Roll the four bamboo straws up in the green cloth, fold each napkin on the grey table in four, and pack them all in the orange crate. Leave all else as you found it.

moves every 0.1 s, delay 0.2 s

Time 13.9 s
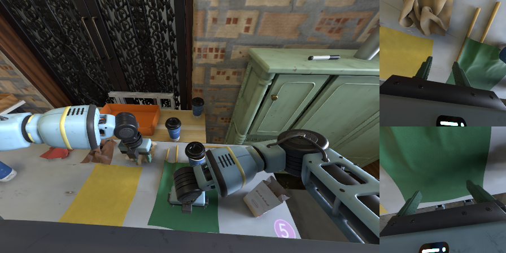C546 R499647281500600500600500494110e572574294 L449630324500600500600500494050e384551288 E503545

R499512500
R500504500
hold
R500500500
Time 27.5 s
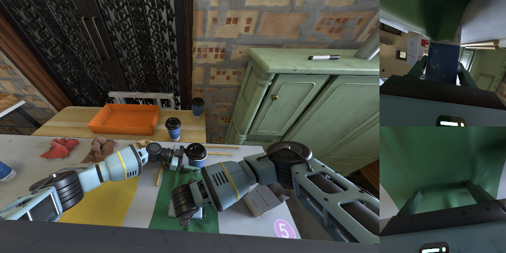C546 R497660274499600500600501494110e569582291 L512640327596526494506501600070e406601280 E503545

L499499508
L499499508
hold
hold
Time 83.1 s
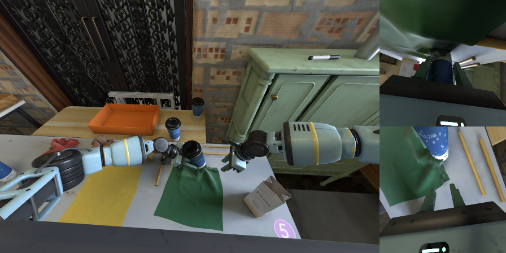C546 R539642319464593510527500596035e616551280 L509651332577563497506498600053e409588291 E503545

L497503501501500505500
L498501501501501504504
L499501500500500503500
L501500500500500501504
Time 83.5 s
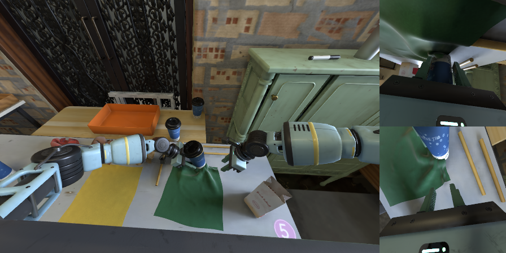C546 R540642319464593510527500596035e616551279 L508652333573569498507497600049e410585292 E503545

hold
L501499500500500499504
L500500500500500500504
L500500500500500500508
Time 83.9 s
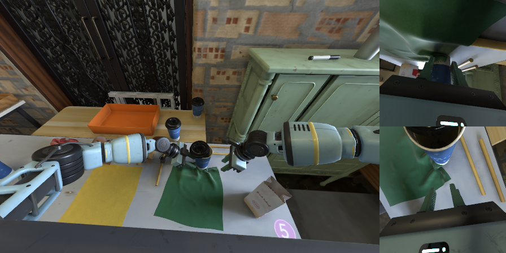C546 R540642319464593510527500596035e616551279 L508652333572570497507497600036e410584293 E503545

L500499500500500500508
L500500500500500500508
L500500500500500500508
L500500500500500500508
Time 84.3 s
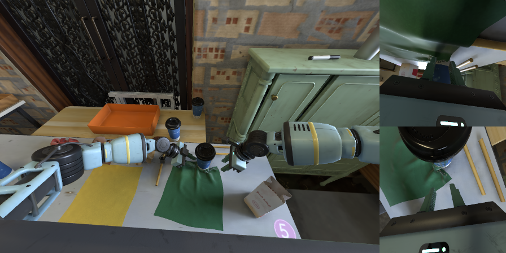C546 R540642319464593510527500596035e616551279 L508652333572570497507497600032e410584293 E503545

L500500500500500500508
L500500500500500500508
L500500500500500500508
L500500500500500500508
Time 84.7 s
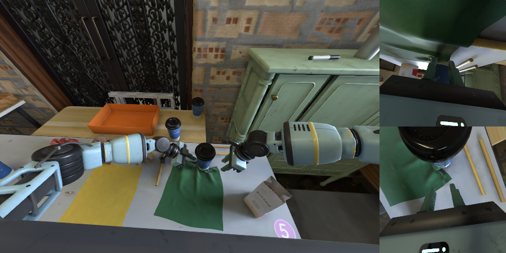C546 R540642319464593510527500596035e616551279 L508652333572570497507497600028e410584293 E503545

L500500500500500500508
L500500500500500500508
L500501500500500500508
L501501500500500500508
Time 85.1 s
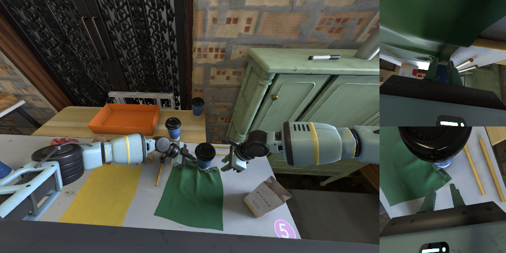C546 R540642319464593510527500596035e616551279 L508652333572570497507497600024e410584293 E503545

L501501499500500500508
L500500500500500500508
L499500500500500500508
L500500500500500500508
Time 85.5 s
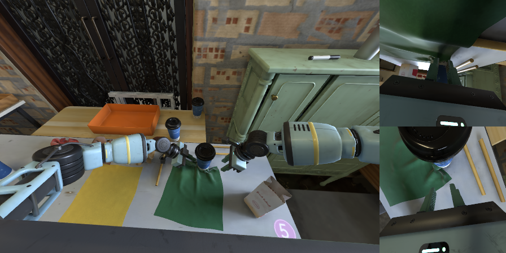C546 R540642319464593510527500596035e616551279 L508653333572570497507497600020e410584293 E503545

L500500500500500500508
L500500500500500500508
L500500500500500500508
L500500500500500500508
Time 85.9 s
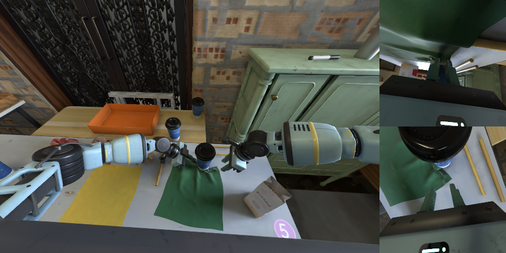C546 R540642319464593510527500596035e616551279 L508653333572570497507497600016e410584293 E503545

L500500500500500500508
L500500500500500500508
L500500500500500500508
L500500500500500500508
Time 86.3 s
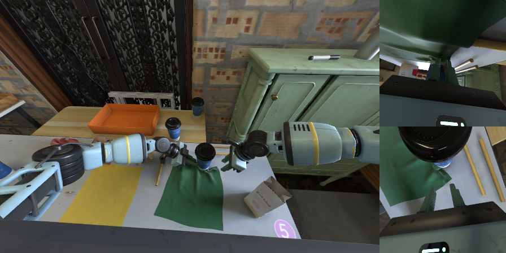C546 R540642319464593510527500596035e616551279 L508653333572570497507497600012e410584293 E503545

L500500500500500500508
L500500500500500500508
L500500500500500500508
L500500500500500500508
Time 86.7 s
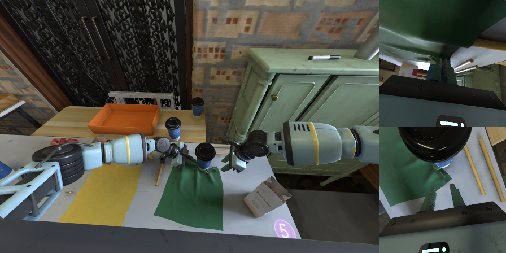C546 R540642319464593510527500596035e616551279 L508653333572570497507497600008e410584293 E503545

L500500500500500500508
L500500500500500500508
L500500500500500500508
R500500500500500500513 L500500500500500500515
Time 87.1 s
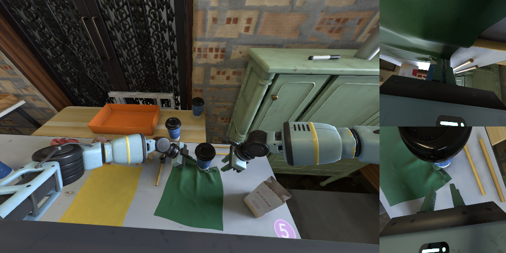C546 R540642319464593510527500596035e616551279 L508653333572570497507497600004e410584293 E503545

R501487503 L500500500500500500512
R502467508500500500522 L500500500500500500525
R502453511
R502451510e504475495 L500500500500500500507
